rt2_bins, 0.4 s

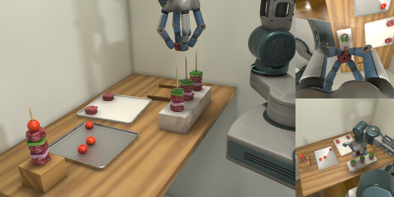R 373 109 270, 0 0 -100, 82 -57 0, 34, tips 0 -27 158, 29 0 157, 0 27 157, -30 0 157. Base. Camera -252 828 507, 68 -62 -40, -69 -72 -5

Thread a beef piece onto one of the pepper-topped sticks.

0 123 146 111 128 128 128 224 128 128 128 128 128 128 128 128 128 128 128 128 128 128 128
